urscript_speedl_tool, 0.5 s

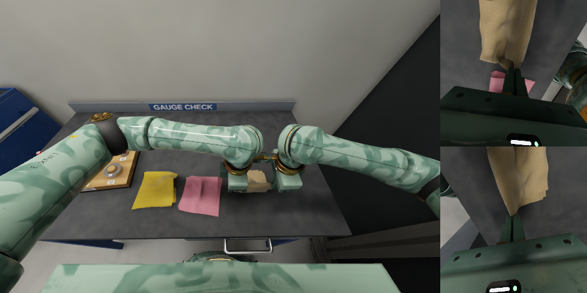R 178 450 197, 3 100 0, -1 0 100, 2. L 44 450 197, 0 100 0, -1 0 -100, 2. Base. Head 0 52. Camera 1343, 0 79 62, 100 0 0

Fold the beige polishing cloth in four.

speedl(in_tool([0.003, -0.076, 0.071, 0.00, 0.00, 0.00]), a=5) # right
rq_move(250) # right
speedl(in_tool([0.000, 0.077, 0.072, 0.00, 0.00, 0.00]), a=5) # left
rq_move(244) # left
set_base([0.000, 0.000, 0.000])
set_head([0.00, 0.00])
